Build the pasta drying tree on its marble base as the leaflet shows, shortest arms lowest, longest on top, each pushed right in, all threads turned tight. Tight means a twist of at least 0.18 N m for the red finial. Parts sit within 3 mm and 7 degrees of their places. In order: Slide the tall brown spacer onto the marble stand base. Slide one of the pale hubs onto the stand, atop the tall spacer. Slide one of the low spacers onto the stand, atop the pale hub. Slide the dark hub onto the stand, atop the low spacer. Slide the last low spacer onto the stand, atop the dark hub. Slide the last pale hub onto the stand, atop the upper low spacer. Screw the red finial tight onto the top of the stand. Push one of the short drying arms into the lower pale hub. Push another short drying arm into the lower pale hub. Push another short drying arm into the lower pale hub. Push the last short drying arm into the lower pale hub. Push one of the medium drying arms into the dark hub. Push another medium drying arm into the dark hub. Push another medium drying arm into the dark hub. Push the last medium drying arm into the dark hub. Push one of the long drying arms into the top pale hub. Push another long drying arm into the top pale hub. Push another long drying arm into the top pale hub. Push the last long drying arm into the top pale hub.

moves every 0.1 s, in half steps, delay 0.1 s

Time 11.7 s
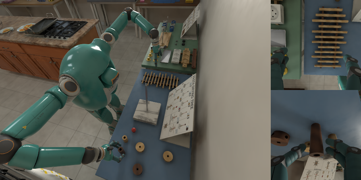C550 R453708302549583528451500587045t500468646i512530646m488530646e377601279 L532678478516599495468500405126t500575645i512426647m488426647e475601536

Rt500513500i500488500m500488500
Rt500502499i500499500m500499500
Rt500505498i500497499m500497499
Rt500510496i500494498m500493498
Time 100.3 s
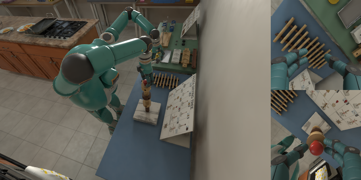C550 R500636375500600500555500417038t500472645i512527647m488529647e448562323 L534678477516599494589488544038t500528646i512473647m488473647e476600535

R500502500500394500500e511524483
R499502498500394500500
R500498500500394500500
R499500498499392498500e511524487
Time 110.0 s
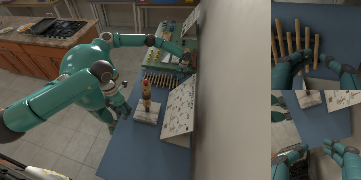C550 R468625316507600494585491449034t500474646i512525646m488525647e401575287 L574709447491600502595509470017t500518645i512483646m488483647e514631478

R478526396497476490500
R481522406495478491500
R485516426496482493500
R491510450497488495500
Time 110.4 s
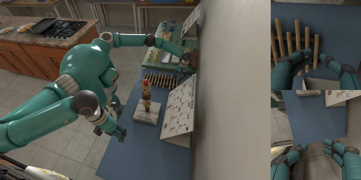C550 R463631293516599495592483466034t500474646i512525646m488525647e382589282 L574709447491600502595509470017t500518645i512483646m488483647e514631478

R497506477497494499500
R501502493
hold
hold
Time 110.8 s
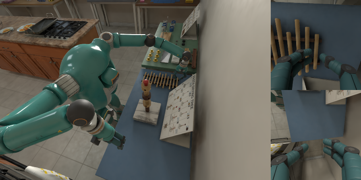C550 R462632290516598495593483468034t500474646i512525646m488525647e380590282 L574709447491600502595509470017t500518645i512483646m488483647e514631478

L498518501t500498500i500503500m500502500
L496538502t500496499i500503499m500503499
L496546502t500498500i500502500m500502500
L499538503t500496499i500503499m500504499
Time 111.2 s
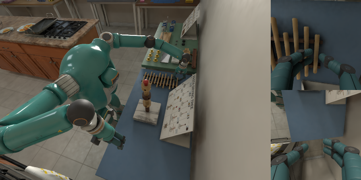C550 R462632290516599494593483468034t500474646i512525646m488525647e381590282 L574714447491600502595509470013t500515645i512485646m488485646e514634477

L498532501t500501500i500499500m500499500
L496526502500502500500t500501501i500500501m500500501
L496518502m500499501
hold
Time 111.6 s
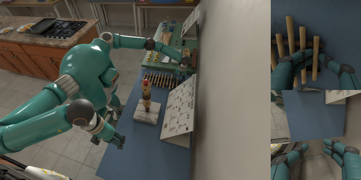C550 R462632290517598494593483468034t500474646i512525646m488525647e381590282 L574719447491600502595509469011t500515645i512487645m488487646e513637475

Li500497502m500497501
hold
Li500496502m500496502
Lt500497499i500497501m500497501
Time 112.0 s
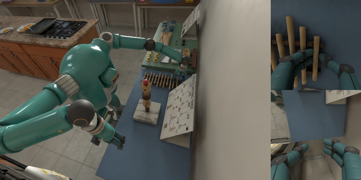C550 R462632290516599494593483468034t500474646i512525646m488525647e381590282 L574719447491600502595510469011t500515646i512488646m488488646e513638474

Lt500494500i500498501m500498501
hold
Lt500499499i500501500m500500501
Lt500494496i500505498m500504498
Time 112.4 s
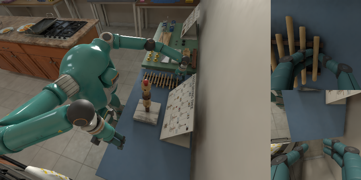C550 R462632290516599494593483468034t500474646i512525646m488525647e381590282 L574719447491600502595510469008t500513646i512487646m488487646e513638474

Lt500489494i500508497m500508497
Lt500487494i500509497m500509497
Li500508497m500508497
hold
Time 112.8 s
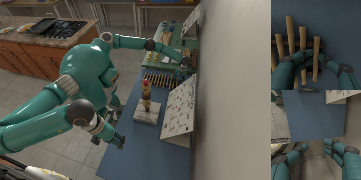C550 R462632290516598494593483468034t500474646i512525646m488525647e381590282 L573720447491600502595510469006t500512645i512489645m488489645e513638474

hold
L498504501500500500500
L500494500
L500476500
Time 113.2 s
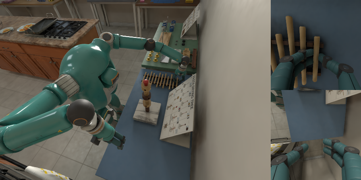C550 R462632290516599494593483468034t500474646i512525646m488525647e381590282 L573719447490599503595510469006t500512645i512489645m488489645e513638474

L495454496500500500500
L472442477499500503500
L440440455500500504500
R500502500 L417450443501500506500
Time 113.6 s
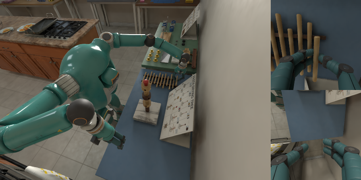C550 R462631290516598494593483468034t500474646i512525646m488525647e380590282 L569710444489599502595511469006t500512645i512489645m488489645e514632479

L406458435502500508500
L403464434503500510500
L402464432502500508500
L400464433502500508500
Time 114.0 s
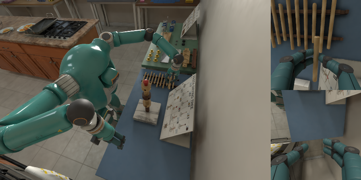C550 R462632290516598494593483468034t500474646i512525646m488525647e380590282 L549700430485599504594515469006t500512645i512489645m488489645e514624486

L400464433502500508500
L400464433503500510500
L403464434503502510500
L408468438503502510500
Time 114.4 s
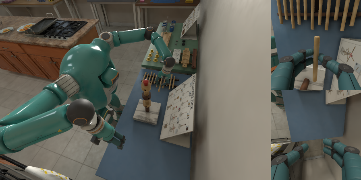C550 R462632290516598494593483468034t500474646i512525646m488525647e380590282 L528693416480598506593521470006t500512645i512489645m488489645e514620483

L416474441503500510500
L438490452
L465502464500500504500
L485506481
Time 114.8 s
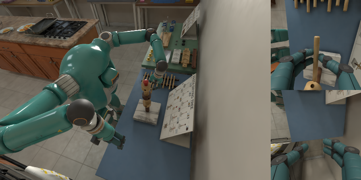C550 R462632290516598494593483468034t500474646i512525646m488525647e380590282 L512688405476597508592525470006t500512645i512489645m488489645e516619475

Le501496493
hold
hold
L492504493498496501500
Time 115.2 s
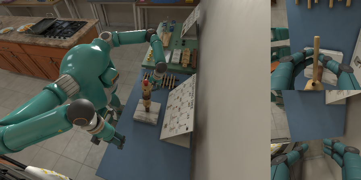C550 R462632290516598494593483468034t500474646i512525646m488525647e381590282 L511689403475597508592526470006t500512645i512489645m488489645e516619472

L487506484498494501500
L488504482500496500500
L491502484
L495502491
